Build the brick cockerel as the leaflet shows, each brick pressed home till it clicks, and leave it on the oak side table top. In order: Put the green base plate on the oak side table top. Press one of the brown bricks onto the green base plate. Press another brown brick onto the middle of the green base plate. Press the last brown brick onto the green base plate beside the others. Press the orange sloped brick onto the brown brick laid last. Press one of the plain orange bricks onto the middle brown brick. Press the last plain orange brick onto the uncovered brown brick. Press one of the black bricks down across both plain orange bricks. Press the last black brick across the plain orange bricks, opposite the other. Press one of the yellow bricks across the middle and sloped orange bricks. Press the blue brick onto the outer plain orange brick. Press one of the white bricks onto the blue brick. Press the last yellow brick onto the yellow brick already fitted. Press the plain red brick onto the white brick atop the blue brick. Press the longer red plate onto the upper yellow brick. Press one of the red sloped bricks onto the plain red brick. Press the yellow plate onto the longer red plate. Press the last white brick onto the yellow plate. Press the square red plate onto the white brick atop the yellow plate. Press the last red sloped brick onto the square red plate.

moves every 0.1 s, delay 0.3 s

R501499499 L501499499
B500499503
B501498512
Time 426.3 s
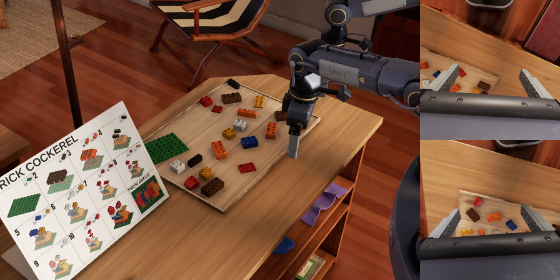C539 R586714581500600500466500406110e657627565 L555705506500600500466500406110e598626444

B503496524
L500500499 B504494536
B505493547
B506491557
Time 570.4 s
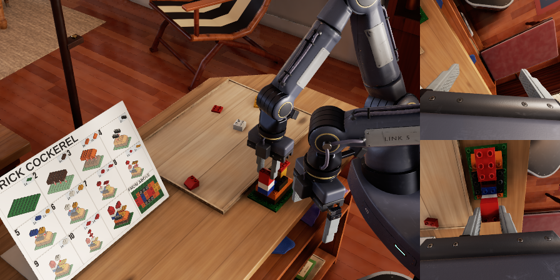C539 R540743517499600500578500438031e585627547 L553705444500600500537500407110e626626427

hold
hold
R503512502
R503515502
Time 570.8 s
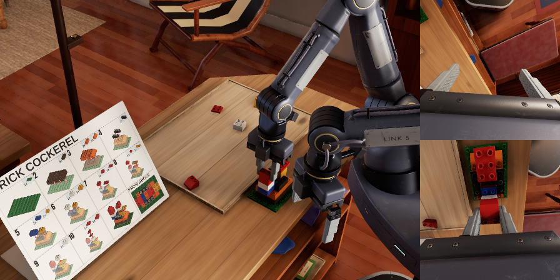C539 R540744517500600500578500438031e584628547 L553705444500600500537500407110e626626427

hold
hold
R503517502
R503517502
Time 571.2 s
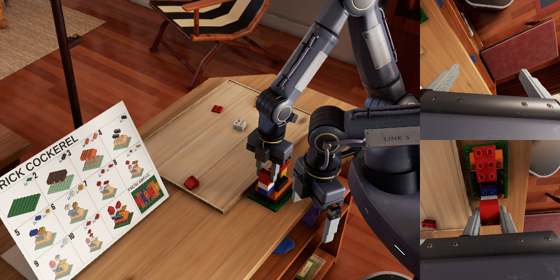C539 R540745517499600500578500438031e583628546 L553705444500600500537500407110e626626427

hold
R503510502
hold
hold
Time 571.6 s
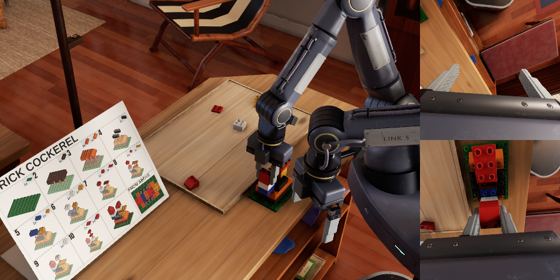C539 R540748517499600500578500438032e581629545 L553705444500600500537500407110e626626427

R503504502
R503500502500500499511
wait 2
R502499500501500500500
hold
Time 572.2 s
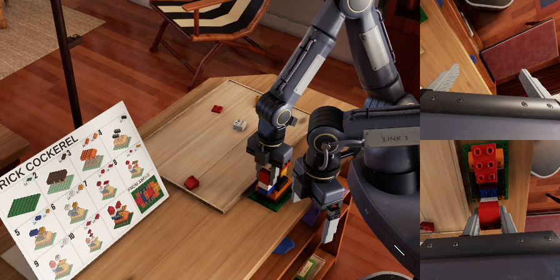C539 R540748518500600500579500438031e582629546 L553706444500600500537500407110e627626427

hold
R501498500
R501487500
R501475501
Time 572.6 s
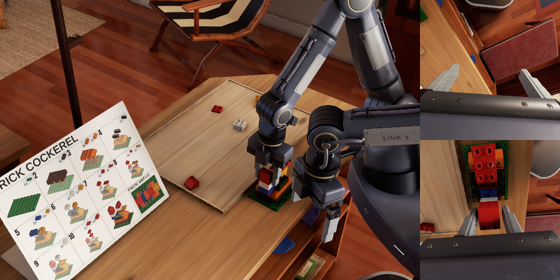C539 R540748518500600500579500438042e582629545 L553705444500600500537500407110e627626427

R501468507500499500500
R502468516500498500500
R502478533500496500500
R503492548500494500500
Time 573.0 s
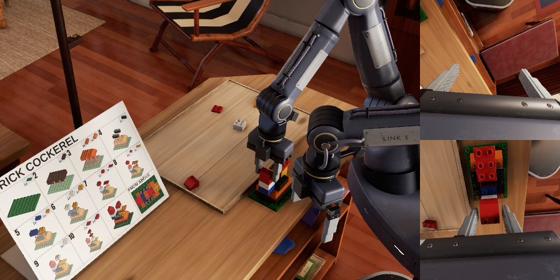C539 R540743518500600500579500438042e586627548 L553705444500600500537500407110e627626427

R503503554500494500500
R503506556500494500500
R504508554500493500500
R504509556501493500500
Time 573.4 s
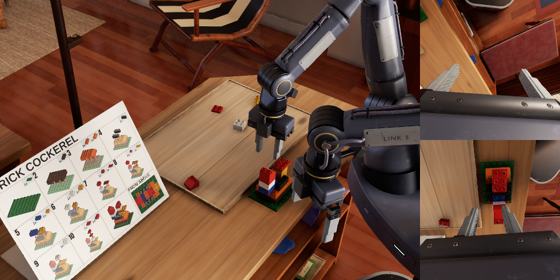C539 R541734531500600500582500443042e596625556 L553705444500600500537500407110e627626427

R503510555501494500500
R503511555501494500500
R503511554501493500500
R503511554500493501500
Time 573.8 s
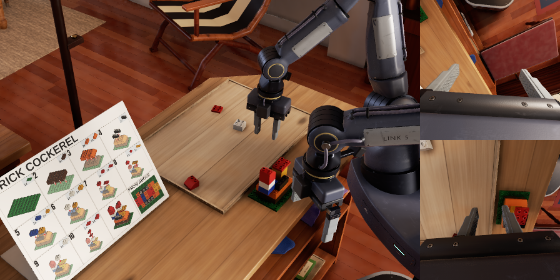C539 R542737554500600499587499451042e600625560 L553705444500600500537500407110e627626427

R503512553500494500500
R504512554501494500500
R503512553501493500500
R503513554500493501500
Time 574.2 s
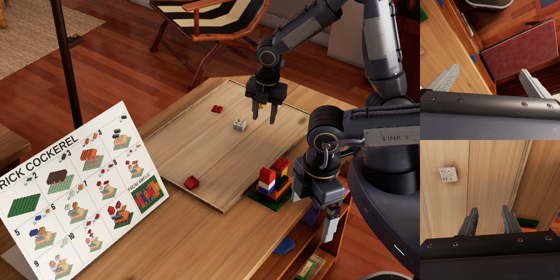C539 R543742578500600499591500459042e595627562 L553705444500600500537500407110e627626427

R503514553500493501500
R504514553501493500500
R504515552501493500500
R503516551501494501500
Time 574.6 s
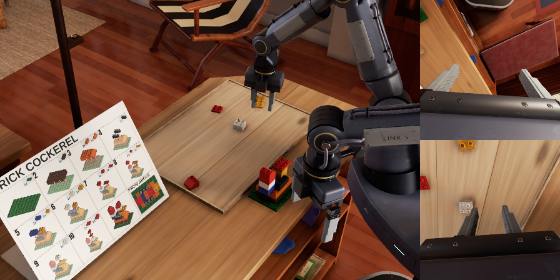C539 R544748601500600499595499468042e587633567 L553705444500600500537500407110e627626427

R503518543500495501500
R502517531500496500500
R502510516
hold
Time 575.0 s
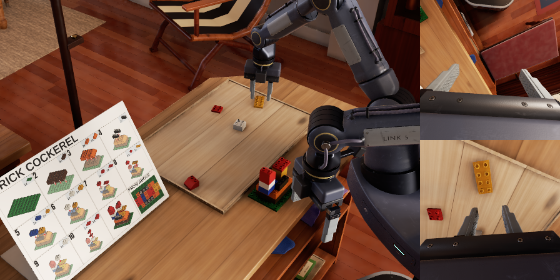C539 R545755623500600500597500477042e579642577 L553705444500600500537500407110e627626426

R501498499501500501500
hold
hold
hold
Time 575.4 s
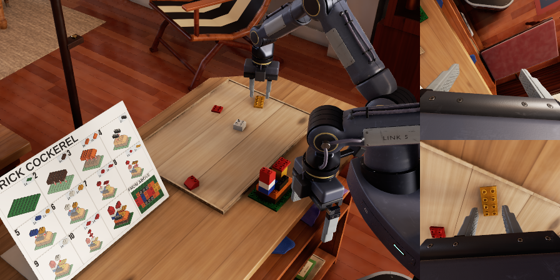C539 R546760632501600499598499481042e577648583 L553705444500600500537500407110e627626426

hold
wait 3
R500506499
R500514499
R501518499
